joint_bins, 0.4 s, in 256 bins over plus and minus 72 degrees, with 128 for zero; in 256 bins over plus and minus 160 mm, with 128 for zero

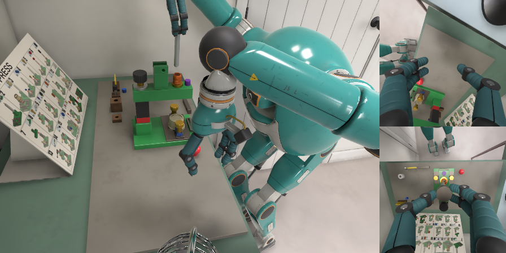R joints 162 50 -88 70 138 -114 -13, 438 -65 367, -17 3 -99, 22 97 -1, 22, tips 0 -19 145, 12 20 147, -12 20 146. L joints 131 79 -73 92 109 -106 -127, 525 269 206, 0 0 -100, 99 12 0, 56, tips 0 37 145, 12 -36 147, -12 -36 147. Torso joints 338. Base. Camera 764 597 599, -40 -69 -61, -88 47 5

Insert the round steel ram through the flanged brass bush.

127 128 128 133 128 132 132 15 128 128 128 128 128 128 128 128 128 128 128 128 128 128 128 128 115 128 128 128 128 128 128 128 128 128 128 128 128 128
